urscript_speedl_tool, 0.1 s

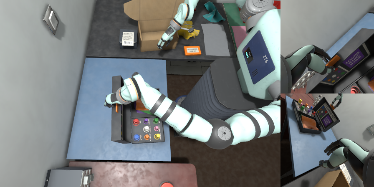R 152 708 595, -7 100 -5, -81 -8 -57, 29, tips 13 19 105, 17 60 105, 4 60 105. L -92 632 216, 7 100 1, 100 -7 5, 25, tips 12 -21 105, 18 -58 105, 4 -58 105. Base. Camera 870, 2 92 39, 100 -2 0

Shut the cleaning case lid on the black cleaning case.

speedl(in_tool([0.000, 0.000, 0.000, 0.00, 0.00, 0.00]), a=5) # right
rq_move(165) # right
set_thumb([0.000, 0.000, 0.000]) # right
set_index([0.000, 0.000, 0.000]) # right
set_middle([0.000, 0.000, 0.000]) # right
speedl(in_tool([0.000, -0.003, 0.007, 0.00, 0.00, 0.00]), a=5) # left
rq_move(178) # left
set_thumb([0.000, 0.000, 0.000]) # left
set_index([0.000, 0.000, 0.000]) # left
set_middle([0.000, 0.000, 0.000]) # left
set_base([0.000, 0.000, 0.00])
